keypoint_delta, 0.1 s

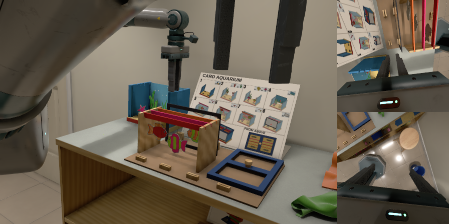R 112 39 406, 0 100 -1, 34 -1 -94, 128. L 32 204 1113, 0 100 2, -58 2 -82, 22. Base. Camera 423, 1 26 96, 100 -5 0

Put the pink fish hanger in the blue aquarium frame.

R500500500 L508508412501499496500500496 B500500500
